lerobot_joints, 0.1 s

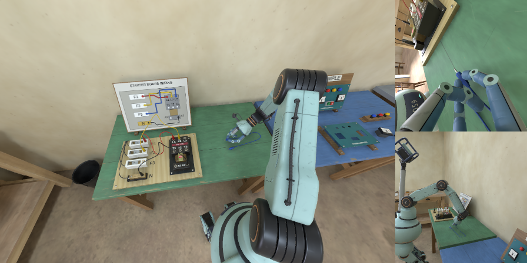R joints 37 51 92 42 72 21, 401 -148 43, -1 74 -67, 2 -67 -74, 17, tips 0 28 100, 12 3 145, -9 0 142. Torso joints 277. Base. Head -20 53. Camera 42 185 718, 56 -20 -80, -34 -94 0
{"j1.pos": 37.2, "j2.pos": 51.2, "j3.pos": 92.3, "j4.pos": 42.2, "j5.pos": 72.0, "j6.pos": 21.3, "grip.pos": 12, "thumb_x.pos": 0.0, "thumb_y.pos": 28.1, "thumb_z.pos": 100.3, "index_x.pos": 11.5, "index_y.pos": 3.4, "index_z.pos": 144.6, "middle_x.pos": -9.4, "middle_y.pos": -0.3, "middle_z.pos": 142.3, "t1.pos": 276.5, "forward.pos": 0.0, "left.pos": 0.0, "turn_left.pos": 0.0, "pan.pos": -19.8, "tilt.pos": 53.1}

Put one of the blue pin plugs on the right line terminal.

{"j1.pos": 37.5, "j2.pos": 50.2, "j3.pos": 93.9, "j4.pos": 41.9, "j5.pos": 72.5, "j6.pos": 16.9, "grip.pos": 1, "thumb_x.pos": 0.0, "thumb_y.pos": 28.1, "thumb_z.pos": 100.3, "index_x.pos": -1.9, "index_y.pos": -0.2, "index_z.pos": 137.3, "middle_x.pos": 2.0, "middle_y.pos": 2.1, "middle_z.pos": 137.8, "t1.pos": 276.5, "forward.pos": 0.1, "left.pos": 0.0, "turn_left.pos": 0.0, "pan.pos": -19.8, "tilt.pos": 53.1}
